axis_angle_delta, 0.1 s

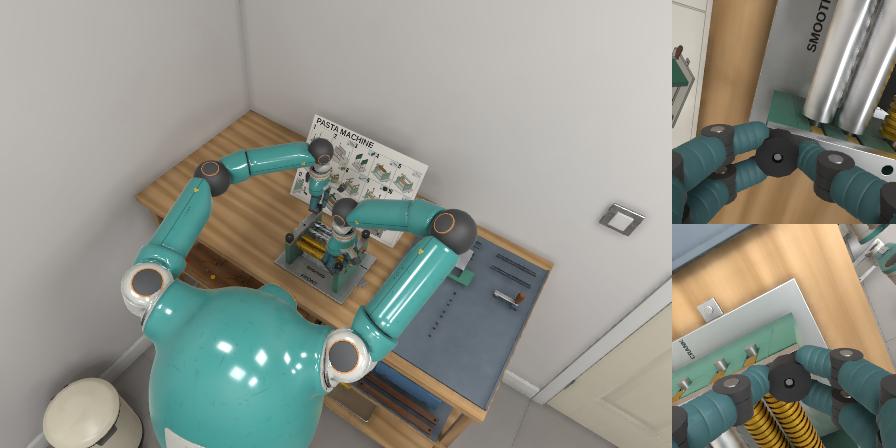R 364 -127 145, 0 0 -100, -75 66 0, 13, tips 0 -15 145, 12 15 146, -12 16 146. L 553 0 144, 1 0 -100, -100 8 -1, 13, tips 0 14 144, 12 -17 146, -12 -16 146. Base. Camera -371 -264 1249, 62 13 -78, 29 -96 6

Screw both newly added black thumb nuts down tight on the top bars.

right position: -0.1 0.0 0.0; rotation: 0.01 0.00 -1.00 27.2; gripper: 0.0; thumb: 0.0 2.4 -1.3; index: 0.0 -2.0 -0.9; middle: 0.0 -2.1 -0.9
left position: 0.0 0.1 0.0; rotation: 0.00 0.00 -1.00 27.4; gripper: 0.0; thumb: 0.0 -2.3 -1.2; index: 0.0 1.8 -0.7; middle: 0.0 1.8 -0.7
base: 0.0 0.0 0.0
